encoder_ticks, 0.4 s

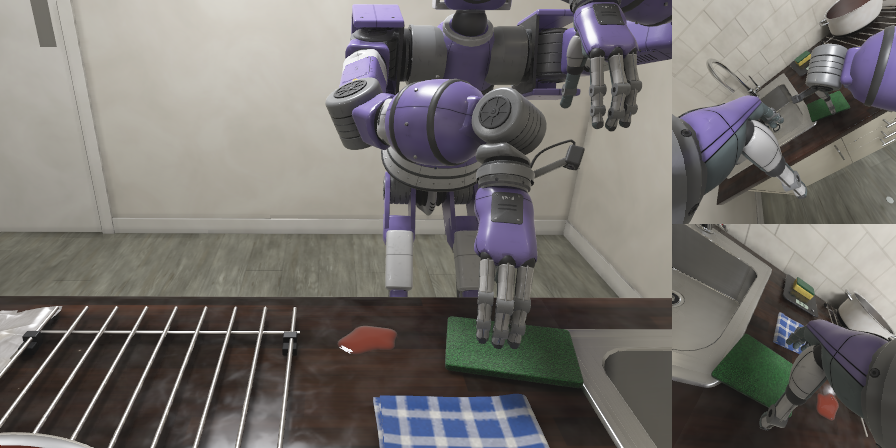R joints 106 12 -66 58 38 -79 54, 715 -72 59, 0 0 -100, 98 -22 1, 96, tips 15 -19 119, 21 111 120, 4 113 121, -13 114 117. L joints 135 34 -76 108 75 -97 71, 516 69 250, 0 0 -100, -100 0 0, 96, tips 15 12 123, 21 -106 124, 4 -106 125, -13 -107 122. Torso joints 402. Camera 1239 -278 411, -91 1 -42, 1 100 1
3258,2186,1292,2710,2484,1152,2667,96,15,-19,119,21,111,120,4,113,121,-13,114,117,3585,2437,1186,3277,2898,940,2853,96,15,12,123,21,-106,124,4,-106,125,-13,-107,122,402

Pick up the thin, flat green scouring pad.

3259,2154,1289,2660,2471,1178,2665,96,15,-11,121,21,107,122,4,110,122,-13,114,117,3585,2438,1186,3277,2898,941,2853,96,15,12,123,21,-106,124,4,-106,125,-13,-107,122,402
